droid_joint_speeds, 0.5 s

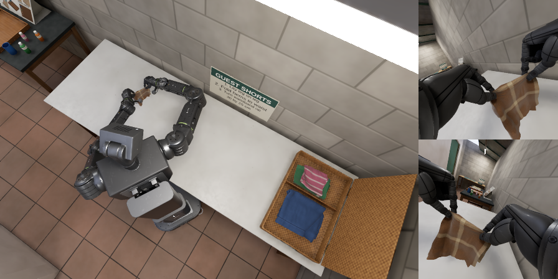R joints 71 49 -99 73 -22 7 126, 658 -215 242, 24 45 -86, 90 23 37, 0, tips 15 30 105, 14 42 105, 5 38 53, -8 36 47, -18 35 42. L joints 48 -2 -64 67 -10 -50 83, 642 -122 243, 38 -34 -86, -92 -8 -38, 0, tips 14 -33 105, 16 -44 106, 6 -38 53, -8 -36 47, -18 -35 42. Torso joints 900. Base. Camera -292 -153 1583, 29 -18 -94, -47 -88 3

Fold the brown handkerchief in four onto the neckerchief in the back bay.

[0.00, 0.00, 0.00, 0.00, 0.00, 0.00, 0.00, 1.00, 0.000, 0.000, 0.000, 0.000, 0.000, 0.000, 0.000, 0.000, 0.000, 0.000, 0.000, 0.000, 0.000, 0.000, 0.000, 0.00, 0.00, 0.00, 0.00, 0.00, 0.00, 0.00, 1.00, 0.000, 0.000, 0.000, 0.000, 0.000, 0.000, 0.000, 0.000, 0.000, 0.000, 0.000, 0.000, 0.000, 0.000, 0.000, 0.000, -0.081, -0.085, -0.457]
